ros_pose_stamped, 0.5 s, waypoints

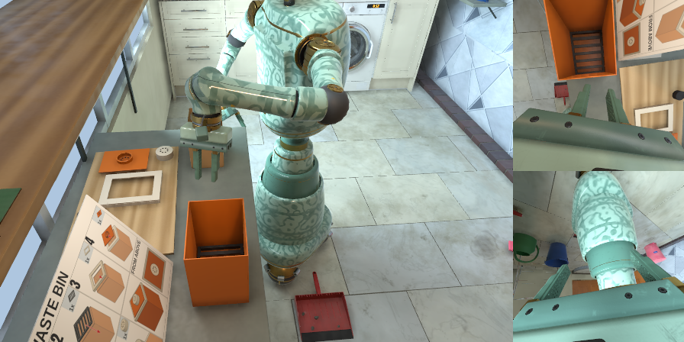R 189 -255 689, -33 55 -77, -87 -50 1, 110. L 504 504 1105, 14 22 -96, 83 -56 -1, 30. Base. Camera 637 1173 1672, -28 -72 -64, -93 36 1
right_pose: {position: {x: 0.1885, y: -0.2554, z: 0.6893}, orientation: {x: -0.813, y: 0.471, z: 0.299, w: 0.168}}
right_gripper: {position: 0.1100}
left_pose: {position: {x: 0.5041, y: 0.5038, z: 1.1048}, orientation: {x: -0.876, y: -0.464, z: -0.116, w: 0.065}}
left_gripper: {position: 0.0296}
base: {forward: 0.0000, left: 0.0000, turn_left: 0.000}

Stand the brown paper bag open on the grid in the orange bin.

right_pose: {position: {x: 0.1883, y: -0.2556, z: 0.6895}, orientation: {x: -0.813, y: 0.471, z: 0.298, w: 0.168}}
left_pose: {position: {x: 0.4600, y: 0.3012, z: 1.0953}, orientation: {x: -0.971, y: -0.213, z: -0.104, w: 0.031}}
